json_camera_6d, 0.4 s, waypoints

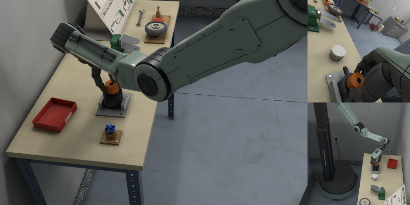R -145 -62 1176, 3 76 65, 85 -37 39, 39, tips 20 27 148, 30 85 150, 8 85 149, -13 49 78. Camera 1657, -3 -75 -66
{"arm": {"position": [-0.145, -0.062, 1.176], "rotation": [-0.530, -0.543, 0.651, 0.847, -0.365, 0.386], "gripper": 0.039, "thumb": [0.020, 0.027, 0.148], "index": [0.030, 0.085, 0.150], "middle": [0.008, 0.085, 0.149], "ring": [-0.013, 0.049, 0.078]}}

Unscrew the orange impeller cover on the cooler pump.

{"arm": {"position": [-0.144, -0.063, 1.176], "rotation": [-0.893, -0.274, 0.358, 0.450, -0.597, 0.664], "gripper": 0.023, "thumb": [0.023, 0.068, 0.134], "index": [0.029, 0.064, 0.144], "middle": [0.007, 0.066, 0.142], "ring": [-0.013, 0.049, 0.074]}}
